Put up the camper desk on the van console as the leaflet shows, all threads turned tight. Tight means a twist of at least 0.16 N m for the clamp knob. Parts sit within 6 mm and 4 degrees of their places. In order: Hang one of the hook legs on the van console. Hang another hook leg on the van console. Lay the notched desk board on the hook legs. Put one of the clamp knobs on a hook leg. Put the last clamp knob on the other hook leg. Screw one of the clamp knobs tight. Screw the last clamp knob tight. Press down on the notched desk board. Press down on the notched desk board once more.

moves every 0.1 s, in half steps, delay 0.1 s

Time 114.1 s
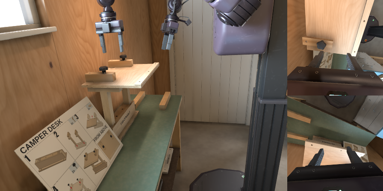C522 R523550524472594481521486403070e581473600 L462540485500600500598500479070e514460430

hold
hold
hold
hold
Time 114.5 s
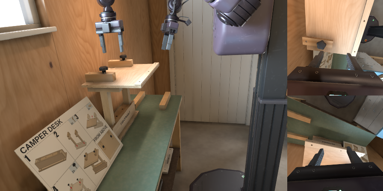C522 R523550524472594481521487403070e580473600 L462540485500600500598500479070e514460430

hold
hold
hold
hold
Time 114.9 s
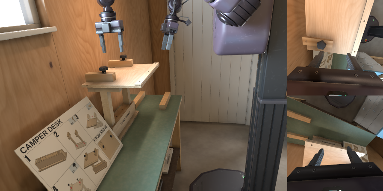C522 R523550524472594481521487403070e580473600 L462540485500600500598500479070e514460430

hold
hold
hold
hold
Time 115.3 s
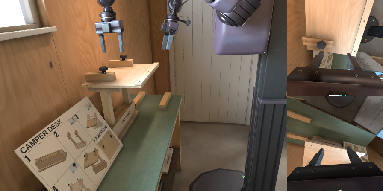C522 R523550524472594481521487403070e580473600 L462540485500600500598500479070e514460430

done
